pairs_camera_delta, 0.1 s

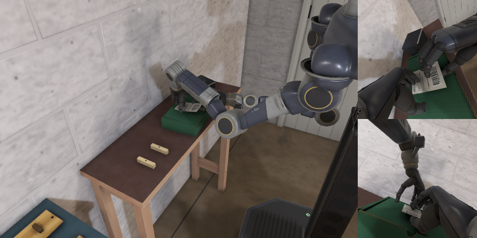R 83 -65 1248, -77 47 43, -58 -80 -15, 28, tips 14 23 124, 21 66 125, 3 67 125, -13 67 121, -27 69 110. L 12 -55 1253, -2 87 48, -12 48 -87, 55, tips 15 -11 125, 22 -80 125, 4 -82 125, -12 -83 122, -28 -85 109. Base. Camera 767, -4 -81 -58

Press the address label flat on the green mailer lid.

R: position x=+1 y=-3 z=-3 rotation rx=+0.0 ry=+0.0 rz=-0.1 grip=+6 thumb thumb_x=+2 thumb_y=-6 thumb_z=+0 index index_x=+0 index_y=+0 index_z=+0 middle middle_x=+0 middle_y=+0 middle_z=+0 ring ring_x=+0 ring_y=+1 ring_z=+0 little little_x=+0 little_y=+0 little_z=+0 | L: position x=+0 y=+4 z=+1 rotation rx=-0.6 ry=-0.2 rz=+0.2 grip=+1 thumb thumb_x=+0 thumb_y=-1 thumb_z=+0 index index_x=+0 index_y=-2 index_z=+0 middle middle_x=+0 middle_y=+0 middle_z=+1 ring ring_x=+0 ring_y=+1 ring_z=+0 little little_x=+0 little_y=+0 little_z=+0 | base forward=+0 left=+0 turn_left=+0.0
